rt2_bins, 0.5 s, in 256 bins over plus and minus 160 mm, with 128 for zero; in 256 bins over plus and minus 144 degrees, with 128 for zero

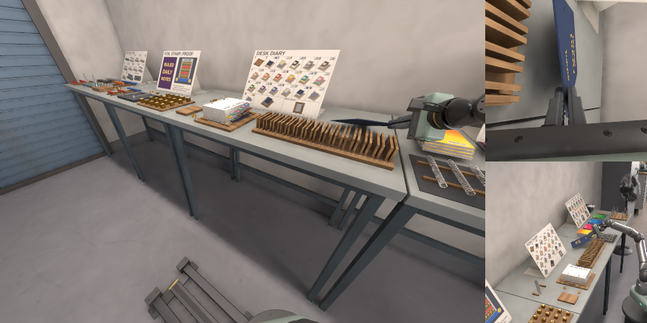R 430 -408 68, 85 -14 -50, 46 -23 86, 5. Base. Head -9 34. Camera 20 137 256, 82 -12 -56, -15 -99 0

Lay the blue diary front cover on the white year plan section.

0 131 127 140 127 121 127 255 128 128 128 128 128
